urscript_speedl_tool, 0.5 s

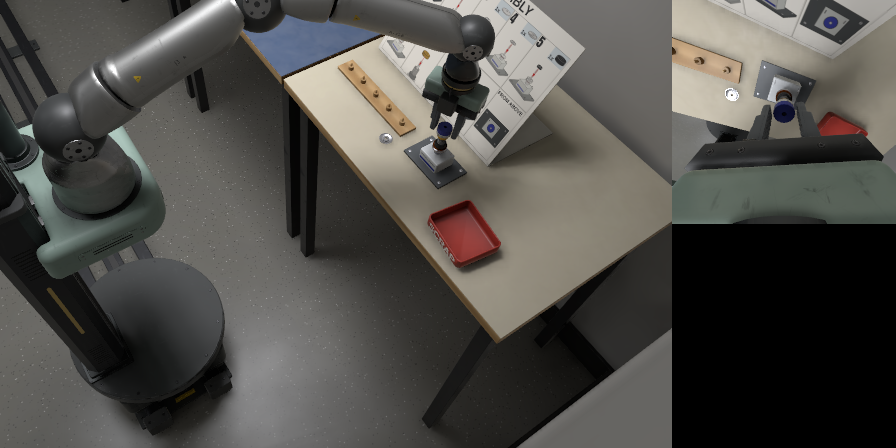R 264 916 816, 0 100 0, 85 0 -52, 36. Base. Camera 1030, 4 84 53, 100 -5 0

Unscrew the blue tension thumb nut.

speedl(in_tool([-0.001, 0.000, 0.000, 0.00, 0.00, -1.06]), a=5)
rq_move(255)
set_base([0.000, 0.000, 0.000])
